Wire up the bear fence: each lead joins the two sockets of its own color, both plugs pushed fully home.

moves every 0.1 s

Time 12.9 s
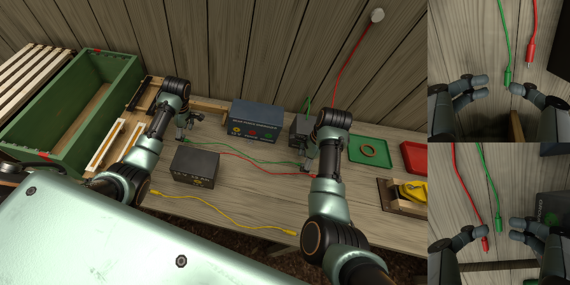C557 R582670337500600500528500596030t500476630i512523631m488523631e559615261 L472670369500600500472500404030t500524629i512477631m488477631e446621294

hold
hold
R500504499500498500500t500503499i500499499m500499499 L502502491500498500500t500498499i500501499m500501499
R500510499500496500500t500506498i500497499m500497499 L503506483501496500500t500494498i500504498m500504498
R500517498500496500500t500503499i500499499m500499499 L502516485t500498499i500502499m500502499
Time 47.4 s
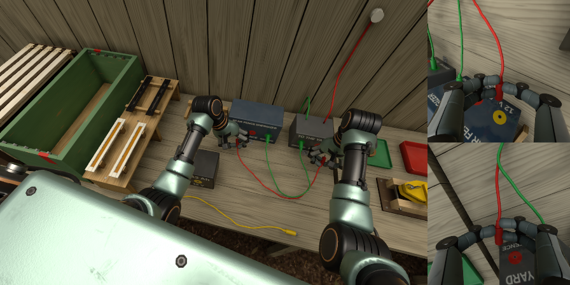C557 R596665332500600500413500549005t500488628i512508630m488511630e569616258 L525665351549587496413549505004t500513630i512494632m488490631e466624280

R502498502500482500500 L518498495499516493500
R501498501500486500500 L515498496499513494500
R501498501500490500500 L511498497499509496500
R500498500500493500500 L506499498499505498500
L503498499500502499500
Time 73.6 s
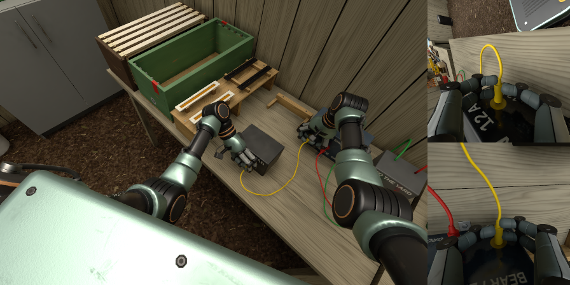C557 R591668358489598514430483570005t500488628i512508630m488511631e574600275 L531667328550571450454571553005t500512627i512491630m488489631e469622286

hold
hold
hold
R501499499t500521484i500482488m500480487
R502500499t500509494i500495495m500492494
Rt500495500i500509500m500507499
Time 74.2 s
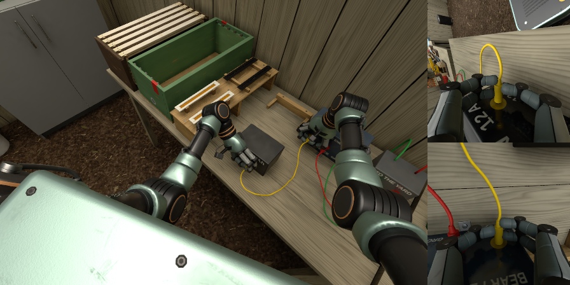C557 R591668358489598514430483570006t500487628i512509630m488512631e573600275 L531667328550571450454571553005t500512627i512491630m488489631e469622285

Rt500488502i500514501m500512500
Rt500487503i500515501m500512500
R500498499t500491502i500510501
R500488497t500497500i500504500m500503500
R500476496t500503499i500497500m500497500
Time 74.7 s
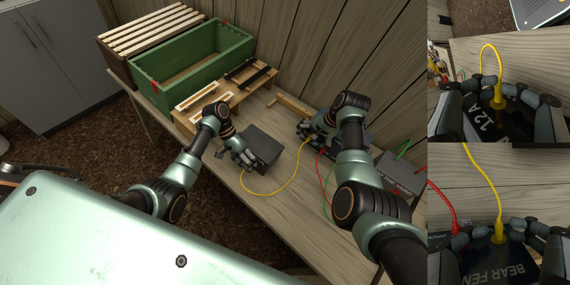C557 R591664358489598514430483570032t500475630i512524631m488524631e573600274 L531667328550571450454571553005t500512627i512491630m488489631e469622285

R495463494
R486455494501500502500t500505500i500496500
R472460492504500506500t500503499i500499499m500499499
R462475490507499511500t500509496i500494497m500494497
R458490489510499514500t500500499i500498499m500498499
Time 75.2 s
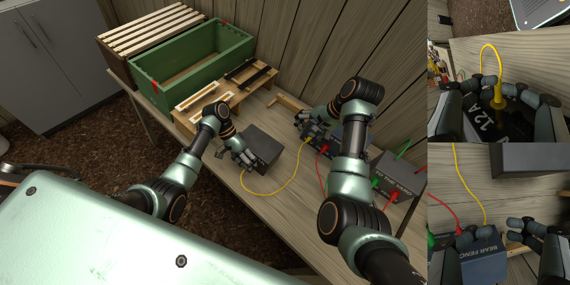C557 R578647354479595521432470567018t500484628i512518629m488518629e567607269 L531667328550571450454571553005t500512627i512491630m488489631e469622285

R459502490511499515500t500506497i500493498m500493498
R466520491509499513500t500499501i500500501m500500501
R474532494507499511500t500505498i500495499m500496499
R485533496505500507500t500496503i500503502m500503502
R494526497
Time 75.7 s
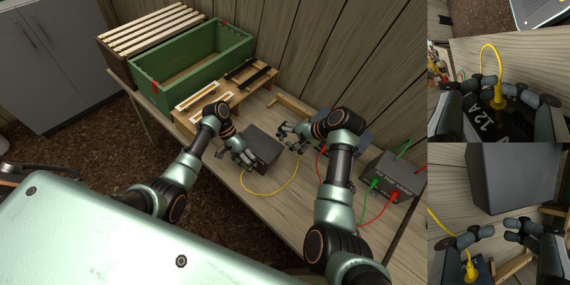C557 R564659351462586533439450562014t500484628i512515630m488516629e561617257 L531667328550571450454571553005t500512627i512491630m488489631e469622286

R495513495
R493504492
R494499493t500499500
hold
hold
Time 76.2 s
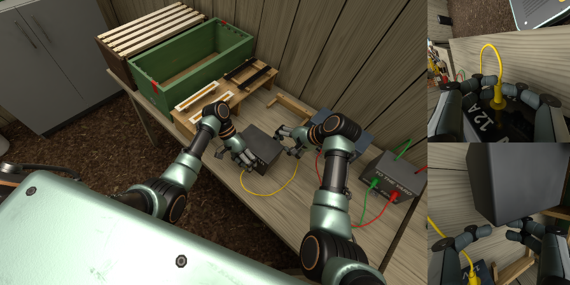C557 R562661350462586534440450562020t500481629i512518631m488518630e559619254 L531667328550571450453571553005t500512627i512491631m488489631e469622285

hold
L503498503
L505498505
L507497507
R497500497 L508497508
L509496509501500500500
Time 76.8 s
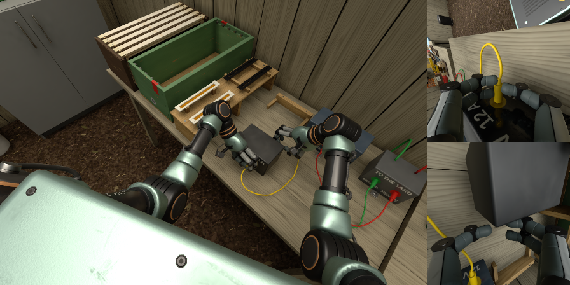C557 R563661350463586534440450562020t500481629i512518631m488518630e559619255 L532667330550571449454571553005t500512627i512491631m488489631e470621287

Ri500500499 L508497508
L508497508
hold
hold
hold
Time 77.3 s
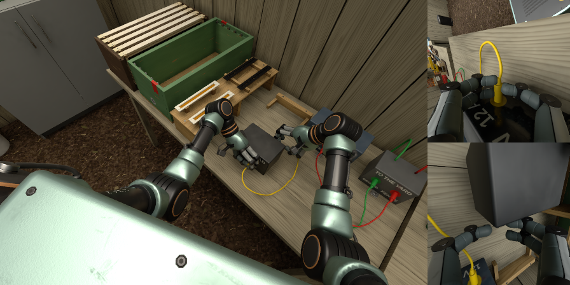C557 R563661350463586534440450563020t500481629i512518630m488518630e560619255 L533667330549571449453571553005t500512627i512491631m488489631e471620288

hold
Ri500501500
hold
R492500494 L503497502
R493500495 L502498500
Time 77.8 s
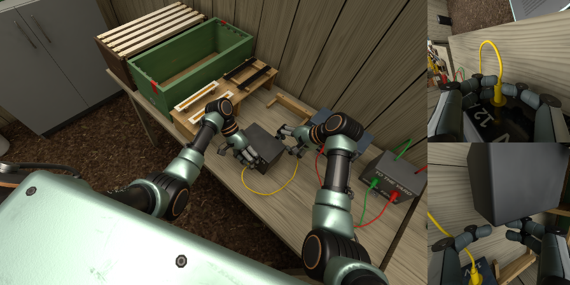C557 R564660350463586534441449563020t500481629i512516630m488518630e560619254 L533667331549571449453570553005t500512627i512491630m488489631e470620288

R494500497 L500498498
R495500498i500503501 L499498497
R497500499 L498499496
L498499496
Ri500504502
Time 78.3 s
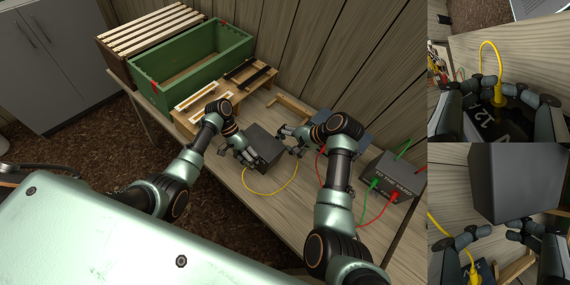C557 R564661350462586534440449562020t500481629i512517630m488518630e560618255 L533667330549571450453570554005t500512627i512491630m488489631e470620287

hold
Ri500504502
hold
R498497499 Lt500478484m500522485
R499488499 L500499499t500486491i500512491m500514491
R500477500 L502499500t500501500i500497497m500499497
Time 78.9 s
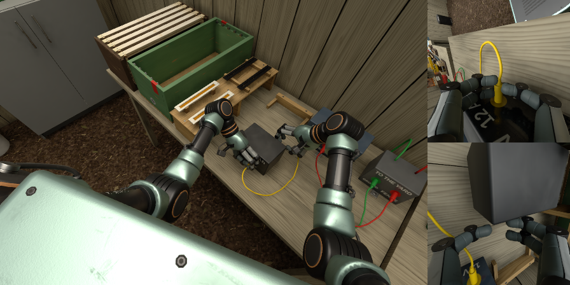C557 R564659350462586534440449562021t500481629i512519631m488518630e560618255 L533667330549571450453570554005t500512627i512491631m488489631e470620287

R503464498500500499500 Lt500511503i500487500m500489500
R506457493500502499500 Lt500513503i500485500m500488500
R511460483501506497500i500498499 Lt500514503m500489501
R515470471501510496500m500501500 L499498500t500505500i500495501m500495500
R518485462501513495500 L495493502m500499500
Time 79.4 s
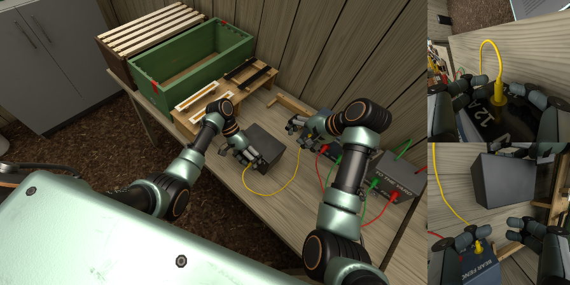C557 R567642346467587537442451565021t500481629i512520631m488518630e560620253 L534667330549571450453570554032t500525630i512477630m488477631e471620288

R519498459501514494500t500497500i500502500m500503500 L489488504t500498499
R519510458501515493500 L482482503502497501500
R517515461501515493500t500496500i500504500m500504500 L476479498503494501500
R512514470500511495500 L475481490504491501500
R509511479500508496500t500498500 L475483485504489501500
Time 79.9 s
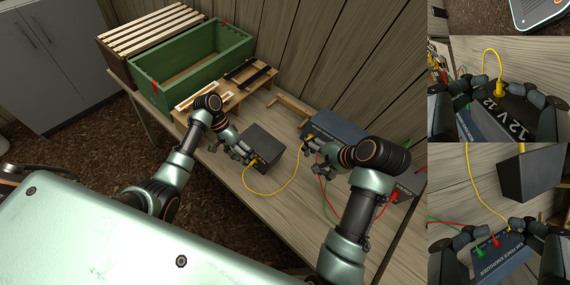C557 R578645325488589545456455578028t500477629i512522631m488522630e557628233 L524659331552574457448567553030t500524629i512477631m488477631e464624283

R505507488 L476485482504489502500
R503504493500502499500 L476486482504489502500
L477486482504489502500
L478487483504489502500
R500499499 L482490486504492501500
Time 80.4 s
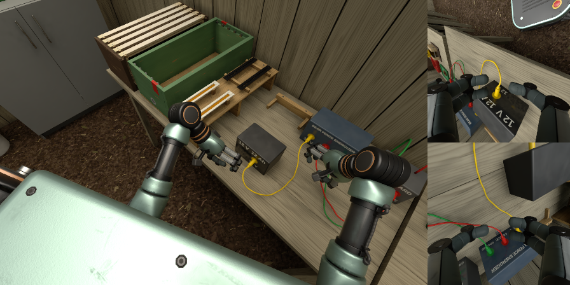C557 R580647321492589545458456579030t500476629i512523631m488523630e556629229 L512652323556579475435561546030t500524629i512477631m488477631e452629267

L488493490502495501500
L493495494501497501500
L496497497
L498499498500499500500
hold
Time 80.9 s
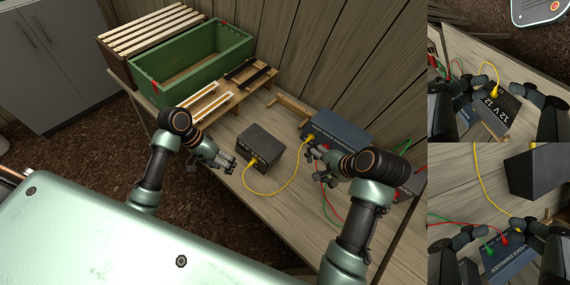C557 R580647321492589545458456580030t500476629i512523631m488523630e557629229 L509650320557580480432559543030t500524629i512477631m488477631e448630262

hold
L500499499
hold
hold
hold
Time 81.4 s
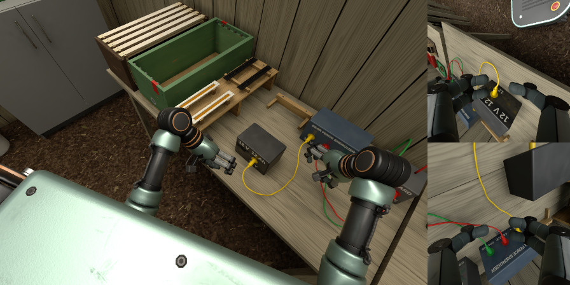C557 R580647321492589545458456579030t500476629i512523631m488523630e557629229 L509650320557580480432559543030t500524629i512477631m488477631e448630262

hold
hold
hold
hold
hold
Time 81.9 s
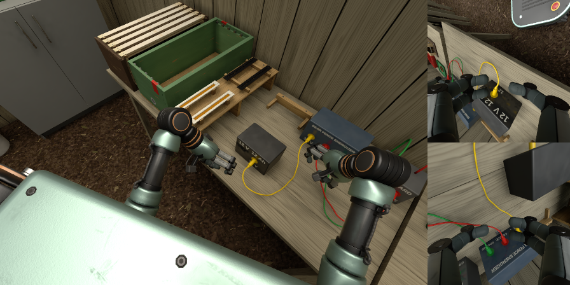C557 R580647321492589545458456579030t500476629i512523631m488523630e557629229 L509650320557580480432559543030t500524629i512477631m488477631e448630262

done
